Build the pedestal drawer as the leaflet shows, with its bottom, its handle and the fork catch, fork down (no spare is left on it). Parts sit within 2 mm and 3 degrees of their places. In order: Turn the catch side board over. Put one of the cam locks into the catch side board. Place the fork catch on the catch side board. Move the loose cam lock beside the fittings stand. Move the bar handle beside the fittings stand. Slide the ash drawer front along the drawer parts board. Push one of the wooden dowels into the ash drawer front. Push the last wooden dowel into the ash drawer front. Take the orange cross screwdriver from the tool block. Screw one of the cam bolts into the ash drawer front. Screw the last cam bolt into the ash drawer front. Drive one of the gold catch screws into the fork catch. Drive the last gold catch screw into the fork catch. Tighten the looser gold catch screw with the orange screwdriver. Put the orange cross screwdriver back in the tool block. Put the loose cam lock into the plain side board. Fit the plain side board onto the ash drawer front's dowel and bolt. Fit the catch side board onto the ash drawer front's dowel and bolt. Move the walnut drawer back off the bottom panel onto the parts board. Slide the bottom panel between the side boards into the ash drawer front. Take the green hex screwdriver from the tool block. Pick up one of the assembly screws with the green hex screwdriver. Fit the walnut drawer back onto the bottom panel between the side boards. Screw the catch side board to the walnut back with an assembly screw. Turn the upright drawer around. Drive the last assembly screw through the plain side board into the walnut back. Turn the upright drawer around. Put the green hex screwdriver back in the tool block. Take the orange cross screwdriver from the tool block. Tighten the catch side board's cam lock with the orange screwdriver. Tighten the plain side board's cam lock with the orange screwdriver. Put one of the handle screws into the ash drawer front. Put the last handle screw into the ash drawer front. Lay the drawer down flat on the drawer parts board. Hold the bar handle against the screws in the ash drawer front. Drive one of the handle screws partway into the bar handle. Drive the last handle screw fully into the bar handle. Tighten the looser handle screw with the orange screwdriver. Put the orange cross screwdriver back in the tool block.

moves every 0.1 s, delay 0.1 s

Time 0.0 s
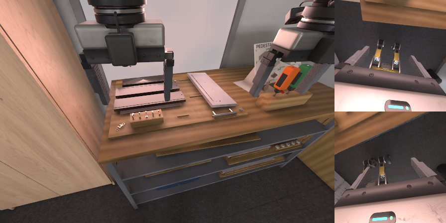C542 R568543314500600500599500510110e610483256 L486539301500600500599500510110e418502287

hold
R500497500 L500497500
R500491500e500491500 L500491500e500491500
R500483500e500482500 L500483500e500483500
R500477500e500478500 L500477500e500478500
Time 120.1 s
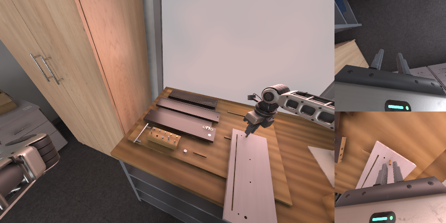C542 R597617345502600504594496535016e617549275 L364617247500600500424500435037e424566286

hold
hold
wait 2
R500502500
R500504500
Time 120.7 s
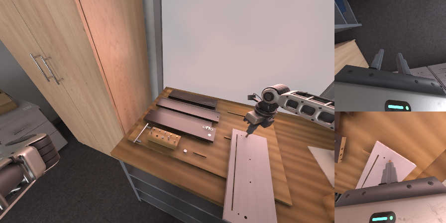C542 R597617345502600504594496535000e617549275 L364617247500600500424500435037e424566286

R500506500
R501508500
R500509500
R500511500
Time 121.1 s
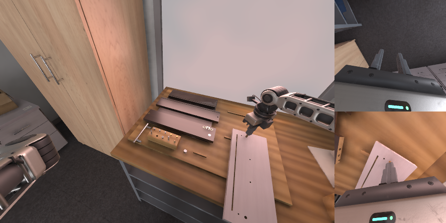C542 R598619345502600504594496535000e617550275 L364617247500600500424500435037e424566287

R500512500
R500513499
Re499500502
R501511498
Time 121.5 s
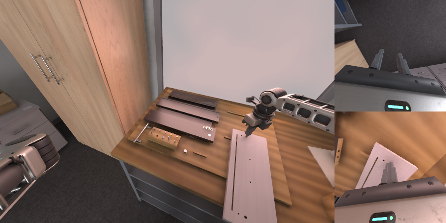C542 R598621346502600505594496535000e617550276 L364617247500600500424500435037e425567287

R501511499
R501511499
hold
hold
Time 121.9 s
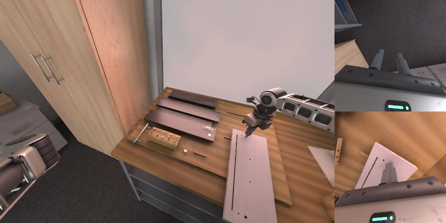C542 R598621346502600505594496535000e617550276 L364617247500600500424500435037e424567287

R500505499
R500499498
R500488498
R500477499
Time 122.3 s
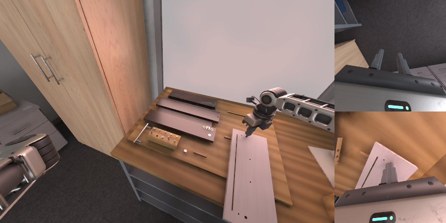C542 R598621345502600504594496535000e617549275 L364617247500600500424500435037e424566286

R499477499
R500484500
R500492500
hold
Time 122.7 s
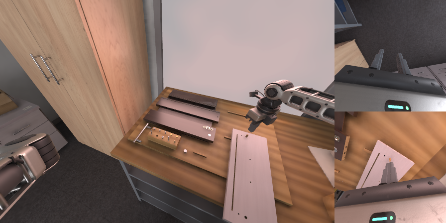C542 R598612344502600504594496535000e618546274 L364616247500600500424500435037e424566287

hold
hold
B500500496
B500500484
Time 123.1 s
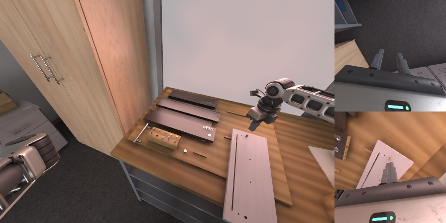C542 R597611344502600504594496535000e619546274 L364617247500600500424500435037e424566286

B500500467
L501500501 B500500451
R502500499 L501500502 B500500441
B500500436
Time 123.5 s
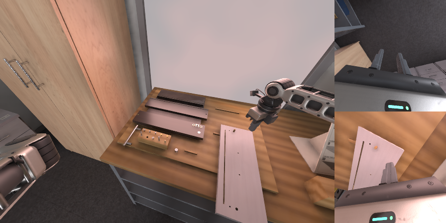C542 R598611344502600504594496535000e619546274 L364617247500600500424500435037e424566287

B500500436
B500500441
B500500451
B500500465
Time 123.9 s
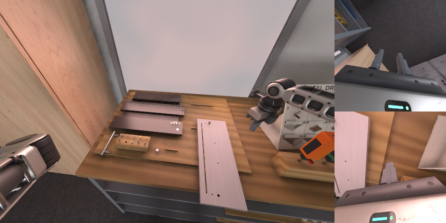C542 R598611344502600504594497535000e619546274 L364617247500600500424500435037e424566287

R499500501 L499500499 B500500482
hold
R498500501 L500500499
L500500499
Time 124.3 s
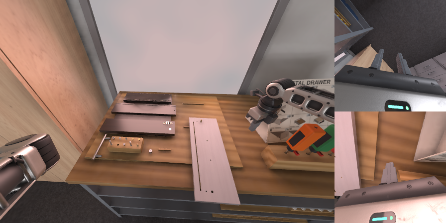C542 R598611344502600504594497535000e619546274 L364616247500600500424500436037e424566287

hold
hold
R499500500500500500519
R492500499
R483500498500499500500
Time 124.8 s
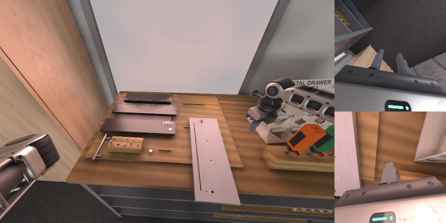C542 R597612344502600504594496535000e618546274 L364616247500600500424500436037e424566286

R471500497500497500500
R460500496499496500500
R453500495499496500500
R450500494500497500500
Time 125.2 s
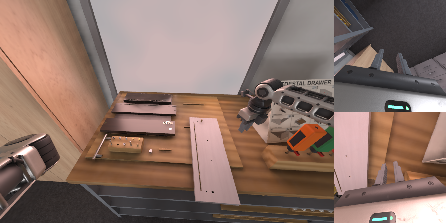C542 R582612343502600503592497539019e615549279 L364616247500600500424500435037e424566287

R450500494500496500500
R449500495499496501500
R450500495499496501500e479505520
R450500494499496500500
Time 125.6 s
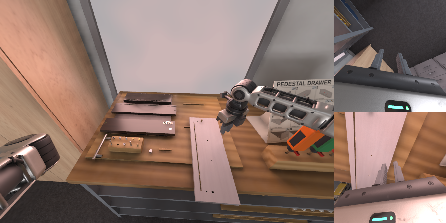C542 R560612340501600503590497544019e607552287 L364616247500600500424500435037e424566286

R450500494499496500500
R449500495500496500500
R450500495500496500500
R450500494499496501500
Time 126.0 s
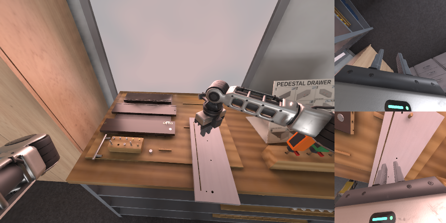C542 R541612338502600502587497549019e597555294 L364617247500600500424500435037e424566286

R450500494499496501500
R450500495500496500500e463502516
R450500495500496500500e461500514
R449500495499496501500e459501511
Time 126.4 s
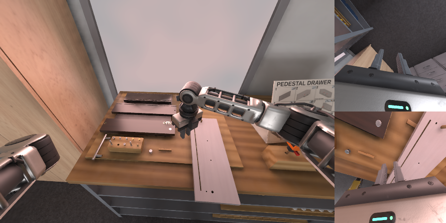C542 R518611336501600502584498554019e581557301 L364616247500600500424500435037e424566287

R450500494499496501500
R450500494500496500500
R450499495500496500500
R450499495500496501500
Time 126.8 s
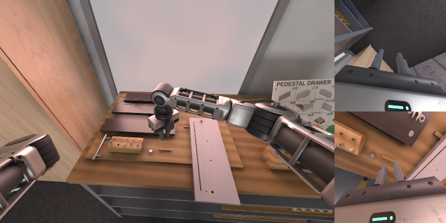C542 R496612333501600500581499559019e562558305 L364617247500600500424500435037e424566286

R452500495500496501500
R456500495500497500500
R466500496500498500500
R478500498500498501500
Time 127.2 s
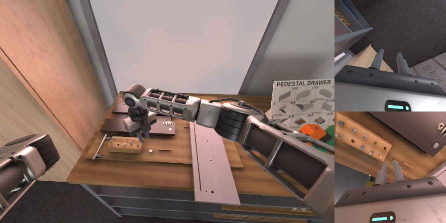C542 R475612331501600500577499564019e541557304 L364617247500600500424500435037e424566286

R490500499
hold
hold
hold
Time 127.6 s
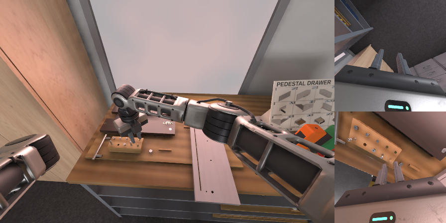C542 R469612330500600500576500565019e535556303 L364617247500600500424500435037e424566286

R501506501
R501512501
R500516500
R500519500
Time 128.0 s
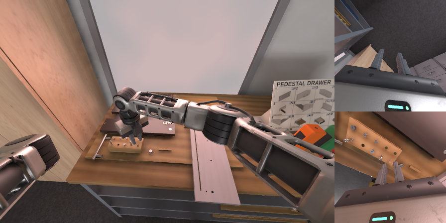C542 R469616331500600500576500565019e535558302 L364617247500600500424500435037e424566286

R500518500
R500513500
R500509500
R500506500
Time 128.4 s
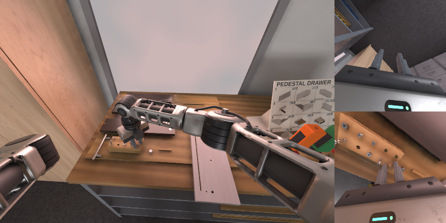C542 R469622331500600500576500565019e534560301 L364617247500600500424500435037e424566286

Re500498501
hold
hold
hold
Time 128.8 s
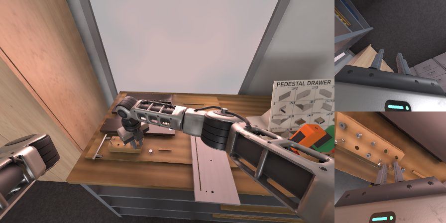C542 R469623331500600500576500565019e534560301 L364617247500600500424500435037e424566286

R500500500500500500481
hold
hold
hold
hold
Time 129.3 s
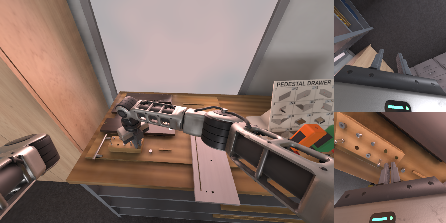C542 R469623331500600500576500565006e534560301 L364617247500600500424500435037e424566286

hold
hold
hold
hold
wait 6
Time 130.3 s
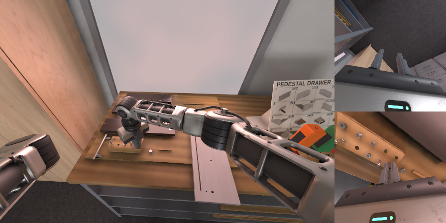C542 R469623331500600500576500565006e534560301 L364617247500600500424500435037e424566286

hold
hold
hold
hold
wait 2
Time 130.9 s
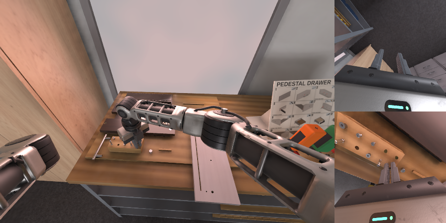C542 R469623331500600500576500565006e534560301 L364617247500600500424500435037e424566286

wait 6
R500497500 L500493499497501500507
R500493500 L500484498494502501500
R500486500 L499471498490504502500
R501481499 L499461497486506502500
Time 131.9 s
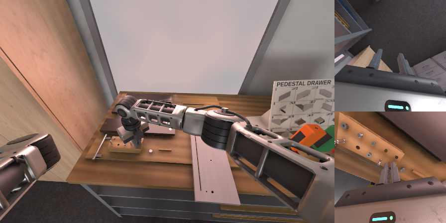C542 R469621331500600500576500565006e535559301 L364613246499600495423496437044e425566287

R504475498 L499456496484507502500
R509473495 L499454496483506503500e509490508
R520480488 L499453496483506503500e508485510
R531490481 L499452496483507503500e506488507
